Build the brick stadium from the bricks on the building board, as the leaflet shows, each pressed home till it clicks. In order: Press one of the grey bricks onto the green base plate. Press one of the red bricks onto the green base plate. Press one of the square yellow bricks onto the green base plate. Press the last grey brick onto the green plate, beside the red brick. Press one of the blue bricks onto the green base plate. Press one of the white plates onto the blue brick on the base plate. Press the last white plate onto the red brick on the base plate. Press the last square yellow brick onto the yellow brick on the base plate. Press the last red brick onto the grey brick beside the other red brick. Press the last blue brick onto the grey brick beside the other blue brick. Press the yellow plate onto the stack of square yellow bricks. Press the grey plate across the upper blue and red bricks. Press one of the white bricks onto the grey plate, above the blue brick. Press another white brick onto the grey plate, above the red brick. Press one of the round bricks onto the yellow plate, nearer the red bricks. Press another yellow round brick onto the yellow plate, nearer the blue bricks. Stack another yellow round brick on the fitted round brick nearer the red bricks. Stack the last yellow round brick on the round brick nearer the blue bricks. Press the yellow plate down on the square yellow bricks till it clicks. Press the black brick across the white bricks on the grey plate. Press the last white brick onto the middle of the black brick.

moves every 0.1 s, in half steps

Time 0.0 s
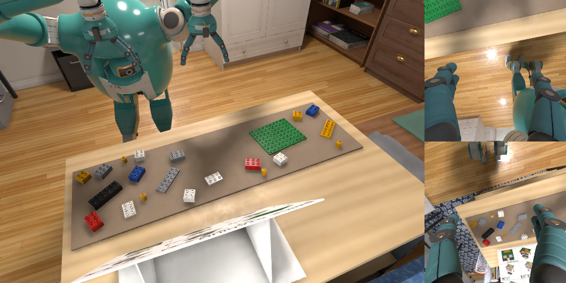C544 R419594426500600500599500513126t500425646i512574647m488574647e346549416 L487604454500600501401500487127t500575645i512426647m488426647e522545520

hold
B500501501
B501504502
B503508504
B504512506
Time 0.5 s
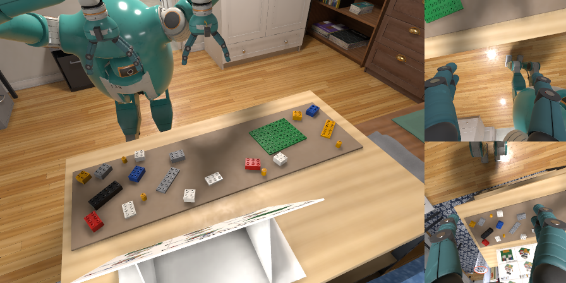C544 R421594426500600500599500514126t500425646i512574647m488574647e348549415 L489604455501600501401501486127t500575645i512426647m488426647e524545521

B505516508
B506519510
B506522512
B507526513
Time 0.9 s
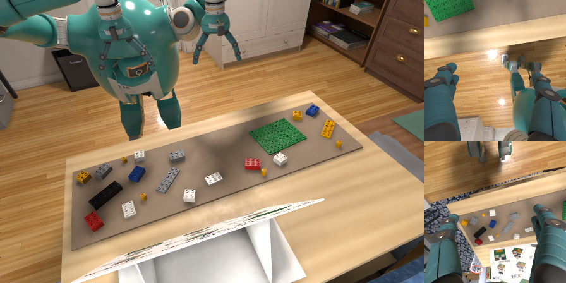C544 R432594426500600500599500517126t500425646i512574647m488574647e360549413 L499604456500600501401501483127t500575645i512426647m488426647e532545523

B508529514
B509531516
B510533517
B511535518
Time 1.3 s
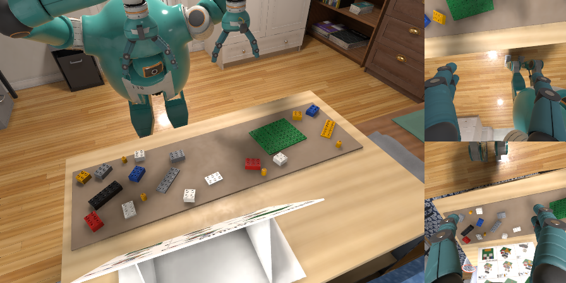C544 R450594426500600500598500521126t500425646i512574647m488574647e378549409 L516604459500600501402500479127t500575645i512426647m488426647e545545527

B511537519
B511538520
B511538520
B511539520
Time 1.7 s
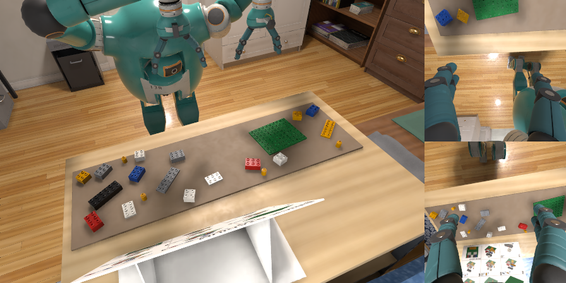C544 R473594426500600500596500527126t500425646i512574647m488574647e402549406 L536604464500600501404500473127t500575645i512426647m488426647e561545534

B511539520
B511538519
B511537519
B510536518
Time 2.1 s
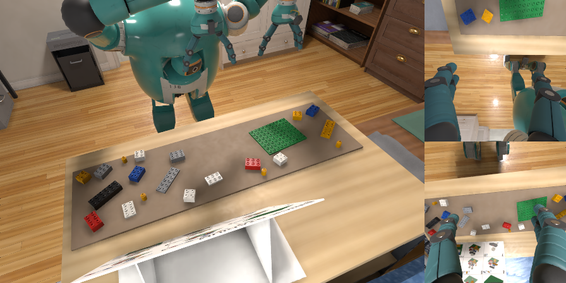C544 R495594429500600500594500533126t500425646i512574647m488574647e425549404 L556604469500600501405500467127t500575645i512426647m488426647e577545541

B510534518
B510532517
B509529515
B508527513
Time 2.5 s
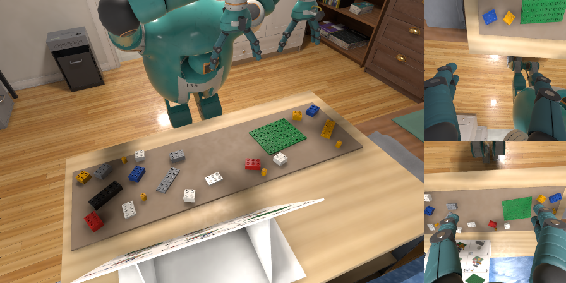C544 R512594431500600500593500537126t500425646i512574647m488574647e445549403 L571604475500600501407500463127t500575645i512426647m488426647e590545548

B507524512
B506520511
B505517509
B504513507
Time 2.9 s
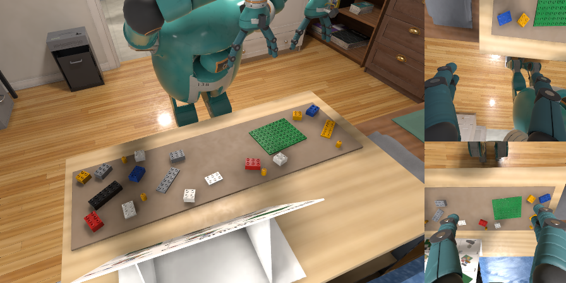C544 R526594434500600500591500541126t500425646i512574647m488574647e459549404 L584604480500600501409500460127t500575645i512426647m488426647e598545553

B503509505
B501506503
hold
hold
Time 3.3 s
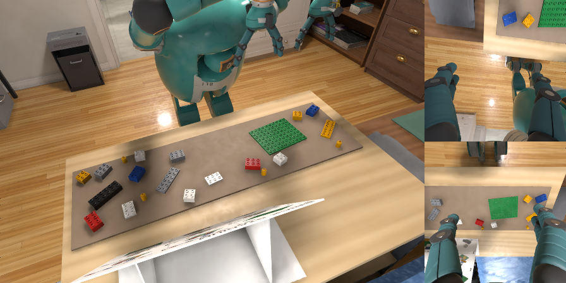C544 R530594435500600500591500542126t500425646i512574647m488574647e463549404 L587604482500600501409500459127t500575645i512426647m488426647e601545555

hold
hold
hold
hold
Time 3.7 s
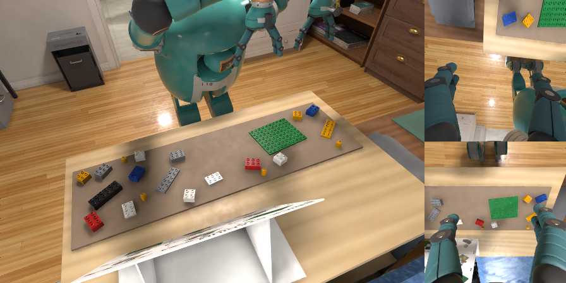C544 R530594435500600500591500542126t500425646i512574647m488574647e463549404 L587604481500600501409500459127t500575645i512426647m488426647e601545555

hold
hold
E488500
E462500
E429500
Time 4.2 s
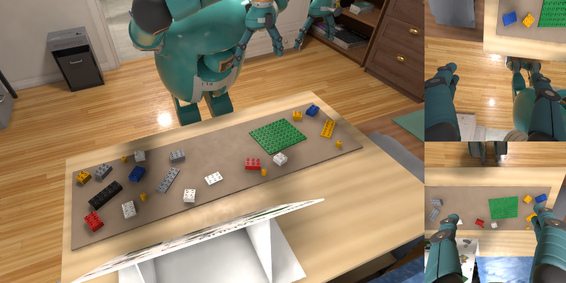C544 R530594435500600500591500542126t500425646i512574647m488574647e463549404 L587604481500600501409500459127t500575645i512426647m488426647e601545555

E405500
E398500
E413500
E444500
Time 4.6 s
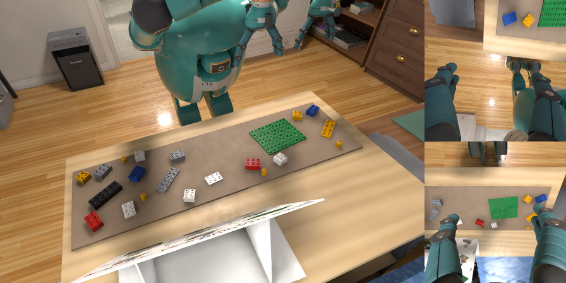C544 R530594435500600500591500542126t500425646i512574647m488574647e463549404 L587604481500600501409500459127t500575645i512426647m488426647e601545555

hold
hold
hold
hold
